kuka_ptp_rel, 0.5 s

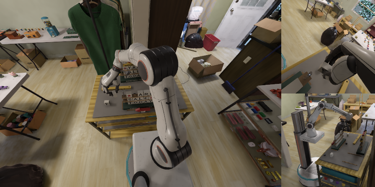R joints -22 28 92 15 84 -132, 504 317 191, -7 -4 -100, -40 91 -1, 21, tips 22 44 176, 33 87 178, 9 86 177, -14 61 79, -31 59 72. Torso joints 540. Base. Head -6 53. Camera 15 150 798, 60 -7 -80, -11 -99 0

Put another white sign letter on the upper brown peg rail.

PTP_REL {A1 3.31, A2 -13.06, A3 6.54, A4 2.79, A5 -5.83, A6 19.39}
GRIP(6.7)
